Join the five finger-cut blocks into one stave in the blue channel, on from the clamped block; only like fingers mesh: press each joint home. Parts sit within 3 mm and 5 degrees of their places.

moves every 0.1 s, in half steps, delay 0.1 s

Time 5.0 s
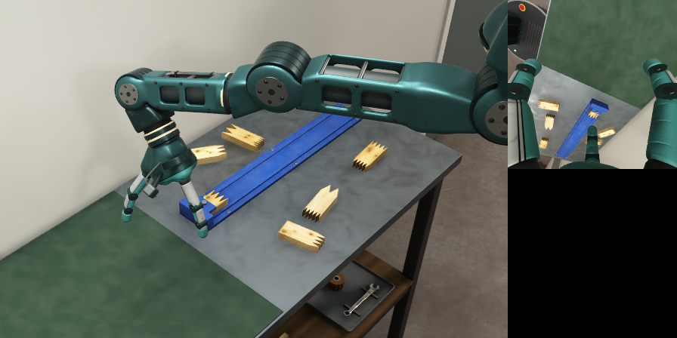C540 R468733499500600500428500570148t500416653i573542653m427542653e515655491

hold
R500504498500494502500t500506500i495497500m505497500
R500510496500484502500t500512500i490494500m510494500
R500518492502470504500t500511500i490494500m510494500
R502524490502456504500t500509500i491495500m509495500
R502528486502440506500t500506500i491495500m509495500
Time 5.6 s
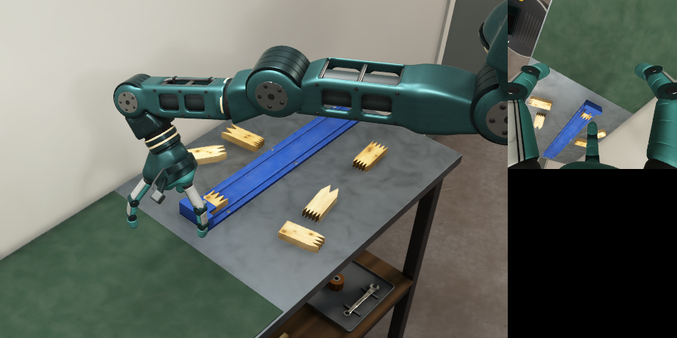C540 R468737498497600500416497554125t500429653i561535653m439535653e515656489

R500532484500426504500t500505500i491495500m509495500
R500534484500420502500t500505500i491495500m509495500
R498538484500420502500t500507500i491495500m509495500
R496538484500418502500t500508500i491495500m510494500e504548466
R496540482500418500500t500508500i496498500m504498500e512566464
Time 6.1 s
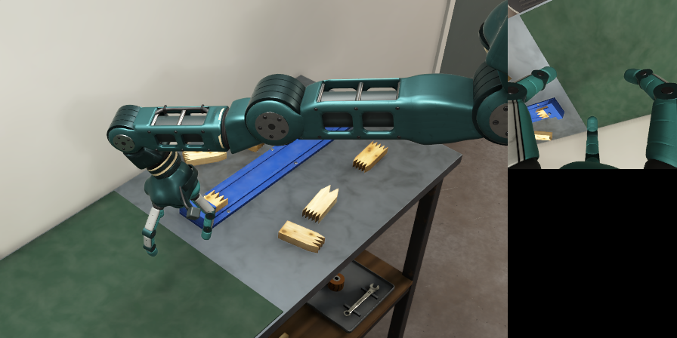C540 R468746494495600497401495486098t500439653i548528653m452527653e515667480

R500542480500418498500t500508500i496498500m504498500e520578464
R500542480500420498500t500508500i497498500m503498500
R500540480500418500500t500498500
R502538480500418500500t500506499i486492498m514492498
R506538480500418500500t500504500i499499500m501500500
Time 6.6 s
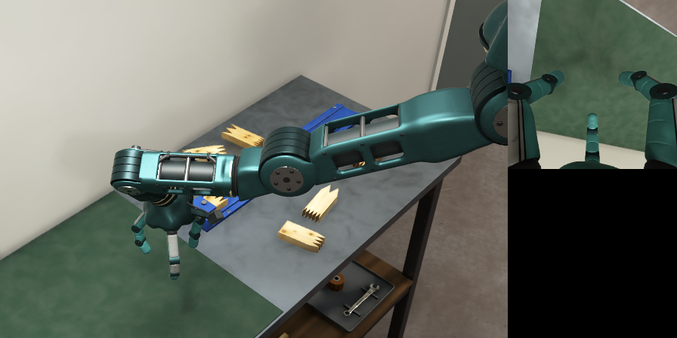C540 R468755489499600495431496428086t500446653i543525653m457525653e520682473

R506536480500420502500t500509499i492496499m507496499
R510536480500420502500t500501500i506503500m494503500
R510534480502418502500
R510532480502418502500
R512530482502418504500
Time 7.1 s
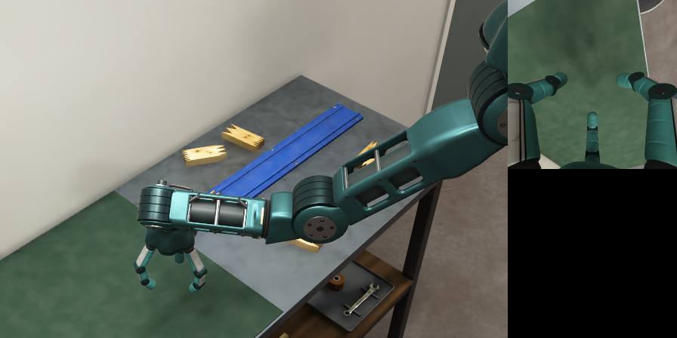C540 R470766483502600496505496400080t500451652i542524652m458524652e536705466

R512526482502420504500
R512524482502420502500
R510522484502428502500
R510520488502438504500
R508516490502454504500
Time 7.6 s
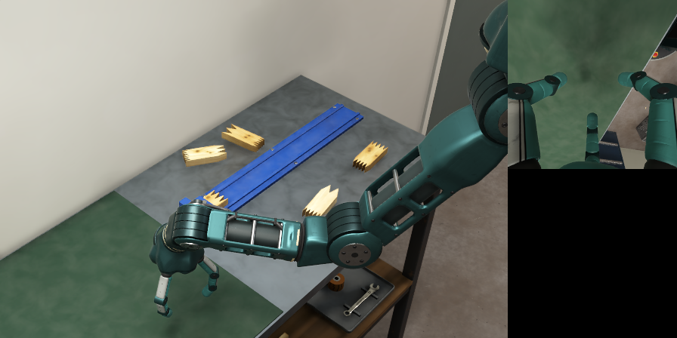C540 R473772479501600499566499425081t500451652i543525652m458524652e550716465

R508512492502470502500
R506508496500484502500
R502504498
hold
hold
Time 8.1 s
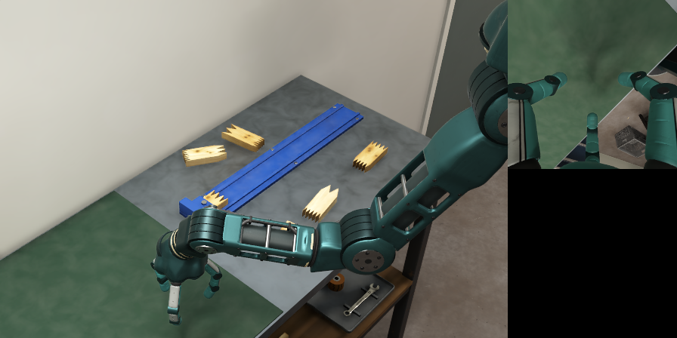C540 R474773478500600500577500436082t500451652i543525652m458524652e553718465

hold
B503500496
B510500486
B521499472
R498502506 B532499458
R496504510 B541498447
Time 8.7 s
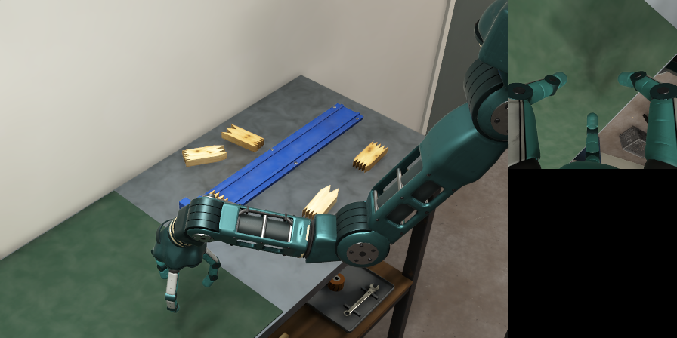C540 R471773492499600501572501430082t500451652i543525652m458524652e549718475

R496504510 B548497438
B554497430
B558496426
B559496423
R502500504 B558496423
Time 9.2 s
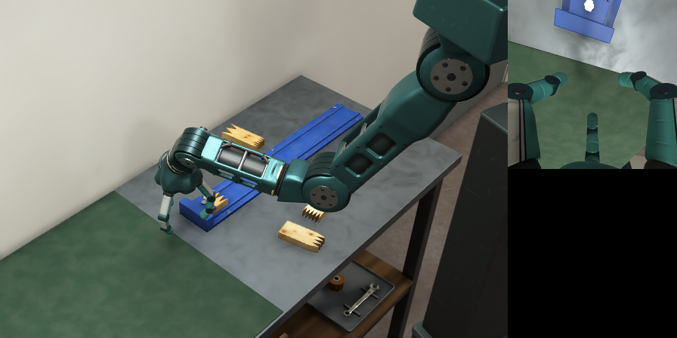C540 R469773550500600500552500414082t500451652i543525652m458524652e540718511

R502500502 B556496428
B552497433
B545497443
B537498452
B527498464
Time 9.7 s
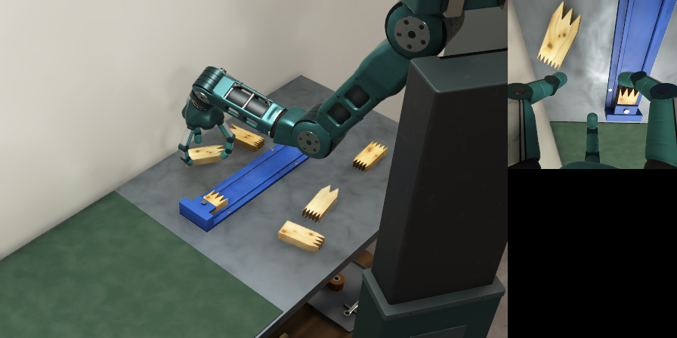C540 R480774600500600500530500405082t500451652i543525652m458524652e540718546

B517499479
R500496492
R498498492
hold
R498498496
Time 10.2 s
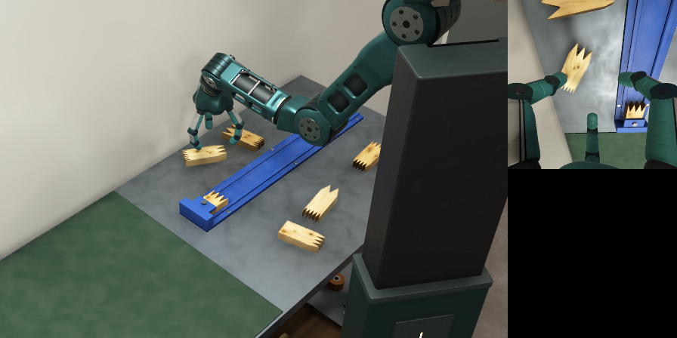C540 R482774607500600500527500404082t500451652i543525652m458524652e541719551

hold
hold
hold
hold
hold
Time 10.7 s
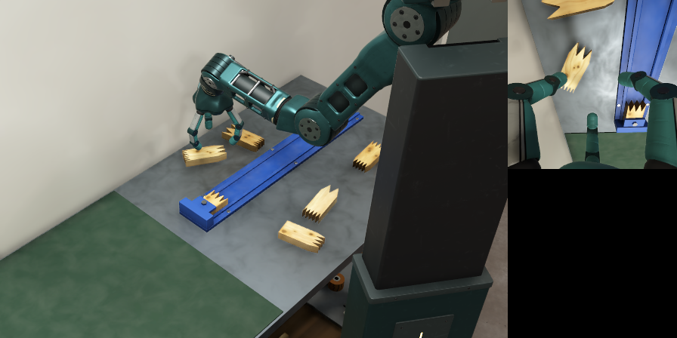C540 R482774607500600500527500404082t500451652i543525652m458524652e541718551

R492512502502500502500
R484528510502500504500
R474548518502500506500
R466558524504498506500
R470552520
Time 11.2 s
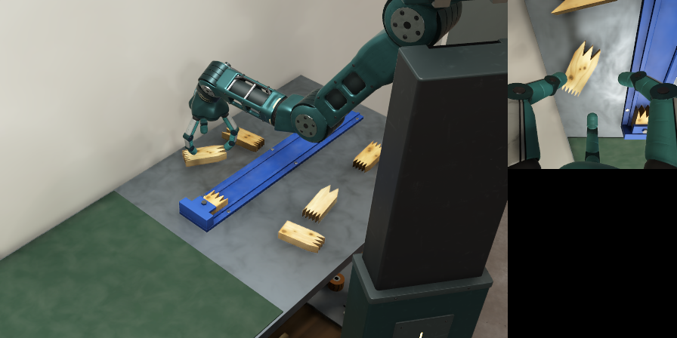C540 R477782610496600502527503404082t500451652i543525652m458524652e537716554

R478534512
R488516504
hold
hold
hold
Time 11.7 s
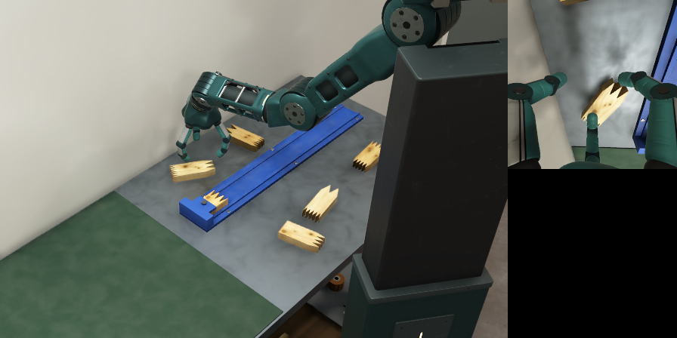C540 R474787612496600503528504404082t500451652i543525652m458524652e533713556

hold
R496494490500500498500
R488488478
R482484462498502496500
R478486448496502494500
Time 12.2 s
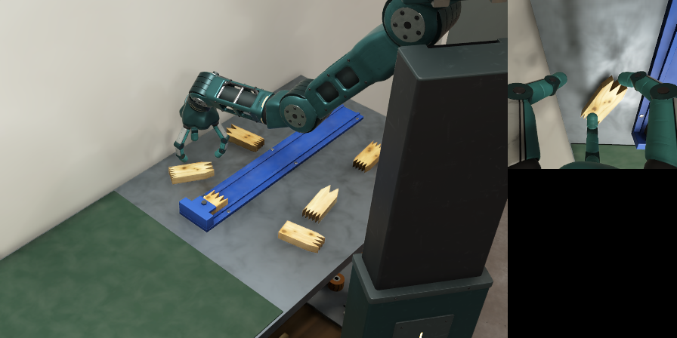C540 R473785609497600502528503404082t500451652i543525652m458524652e533713555

R476496442
R478508444498498498500
R484516458498498498500
R490514472
R496508488
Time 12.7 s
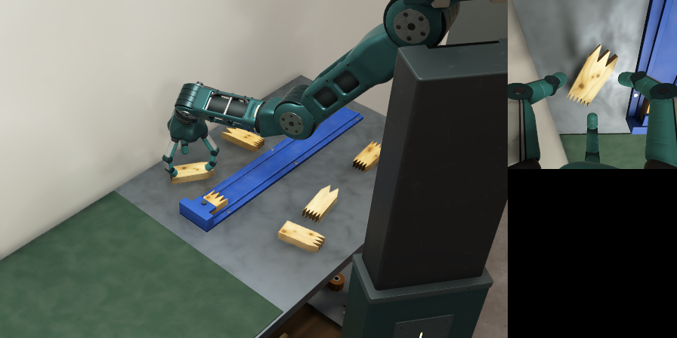C540 R467786595500600500528500404082t500451652i543525652m458524652e529713549

hold
R500500500
hold
R500500500
R500508500
R500516500
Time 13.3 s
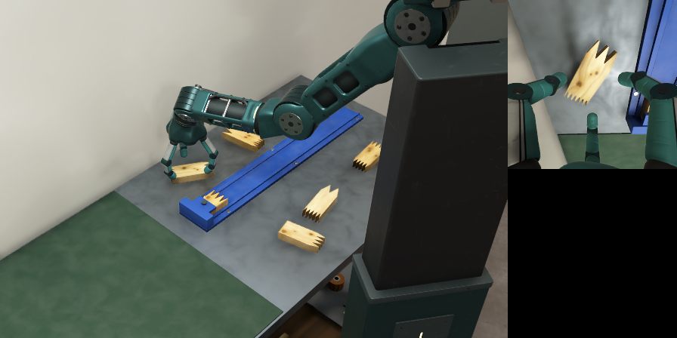C540 R467787595500600500528500404082t500451652i543525652m458524652e529713549

R498524500
R498528500t500503500i498499500m502499500
R500524502t500508500i493496500m507496500
R500516500t500512500i490494500m510494500
Rt500512500i490494500m510494500
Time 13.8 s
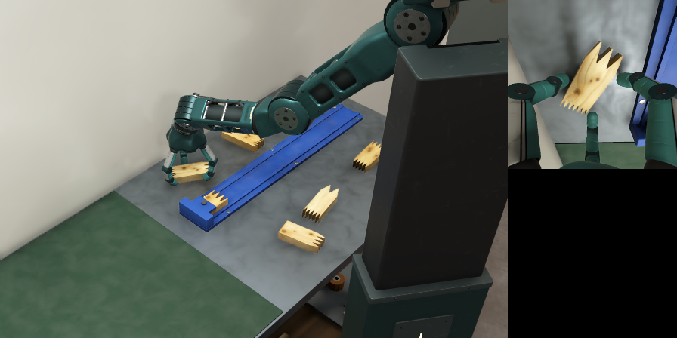C540 R467793595500600500528500404072t500456653i539522652m461522652e527711550

R500502500t500501500i497498500m503499500
Rt500507498i491495498m509495498
Rt500516495i482489494m519489494
Rt500522492i476486490m524486490
Rt500523492i479488491m520488491
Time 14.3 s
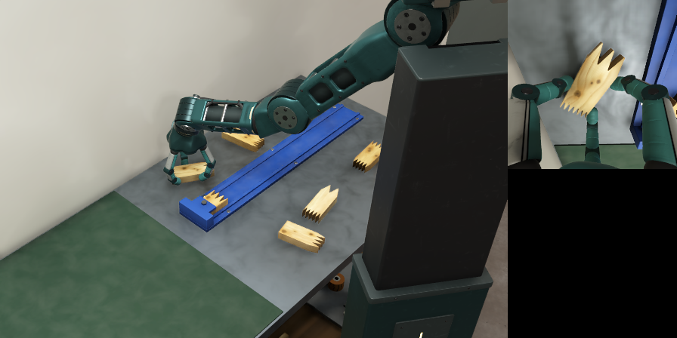C540 R467794595500600500528500404053t500461652i528516651m471517651e526710551

R500498500t500527491i482489492m520487491
Rt500527492i482490493m517490493
hold
R500500500
R502498500
R508492500500492500500
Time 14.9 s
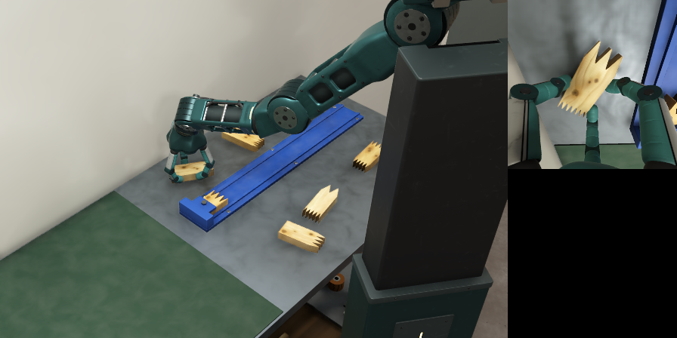C540 R467793595500600500528500404048t500459653i524514650m476514650e527710551

R516484498498480500500
R524480496500464502500
R528480494502452502500
R534488490504448502500
R534496486504450502500
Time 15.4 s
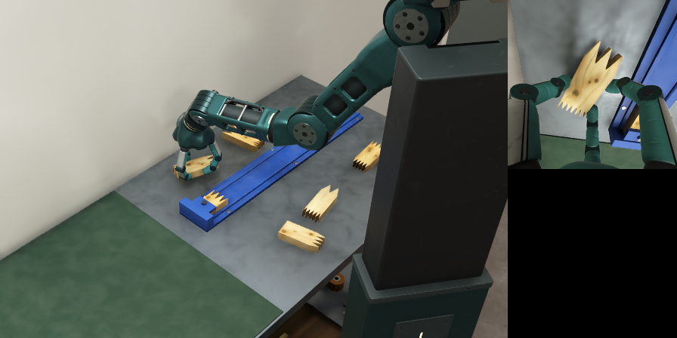C540 R472789594499600501554501416048t500459653i524514650m476514650e537718547

R528506484504460500500
R518510486502474500500
R508510492i484489492m516490493
Ri484489492m516490493
R500500498500500500500i484489492m516489493
